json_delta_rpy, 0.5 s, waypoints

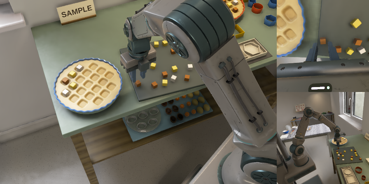R 529 -48 62, 0 1 -100, -29 -96 -1, 27. Camera 107 407 829, 40 -43 -81, -73 -68 1

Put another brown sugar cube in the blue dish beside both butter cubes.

{"arm": {"position": {"x": 0.0, "y": -0.1, "z": -28.0}, "rotation": {"roll": -0.1, "pitch": 0.1, "yaw": 0.7}, "grip": 0.22}}
